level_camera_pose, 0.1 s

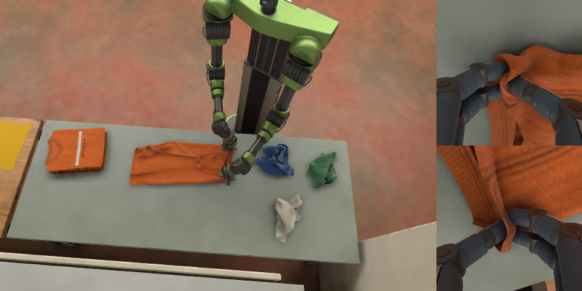R 97 1780 772, 0 100 0, -90 0 44, 0, tips 0 -6 141, 12 7 143, -12 7 144. L 84 1780 573, 0 100 0, -99 0 10, 0, tips 0 6 141, 12 -9 145, -12 -8 145. Base. Camera 2599, 1 91 40, 100 -2 0
R524945443500600500410500544000t500500500i500500500m500500500 L521945393500600500401500510000t500500500i500500500m500500500 B500500500

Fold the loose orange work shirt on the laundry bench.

R522937443499600500410499544000t500516491i500488495m500488495 L519937393500600500401500510000t500484492i500516493m500516493
